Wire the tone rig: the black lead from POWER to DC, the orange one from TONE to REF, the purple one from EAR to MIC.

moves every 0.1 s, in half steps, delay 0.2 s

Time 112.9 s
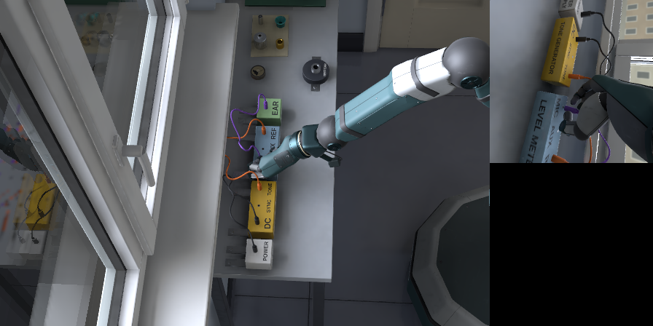C561 R479927492453571553426500433009t518530607i518564608m506544576e586826484

hold
Ri500499500m501500500
hold
Ri500499500
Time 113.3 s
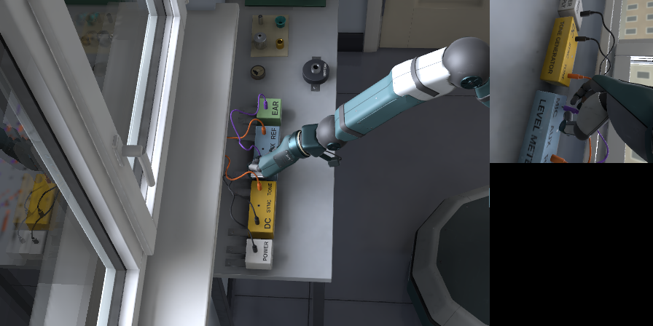C561 R478927492453571553426500433009t518530607i518564608m506544577e586826484

Rt499505500i500494500m500500498
Rt500505500
Rm500499498
Rt500498500i501495500
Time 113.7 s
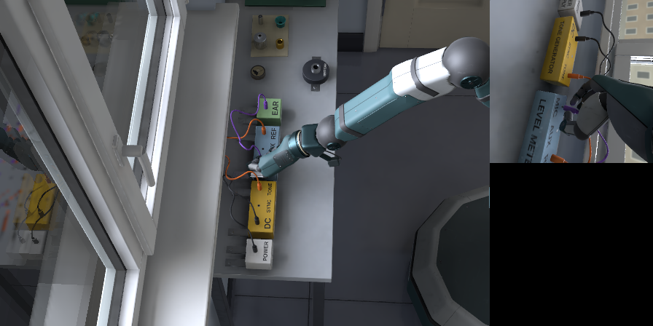C561 R478927492453571553426500433004t517533607i518559608m506545576e585826484

Rt500497499i501495500m500499499
Ri501495500
Rt500500499i500499499
Rt501506498i501496497m500500498
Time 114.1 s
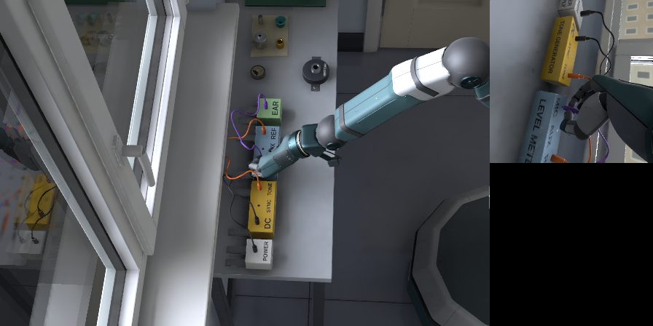C561 R478927492453571553426500433003t517531606i519554608m506544575e586826484

Rt501512495i502491493m500500497
Rt501514493i502488492
Rt501514493i502486491m500500497
Rm500500497
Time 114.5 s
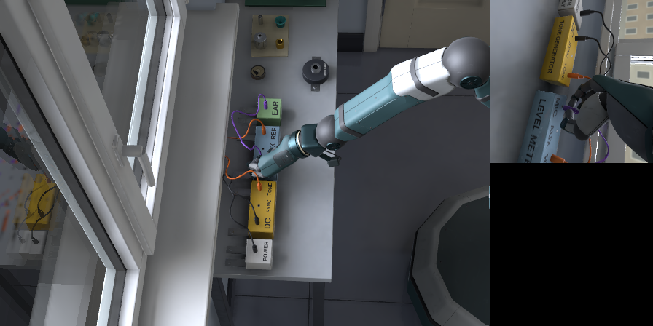C561 R478927492453571553426500433000t518534606i521554608m506545572e585826484

Rm500500497
Rt502513494i503485491m500500497
Rm500500497
hold
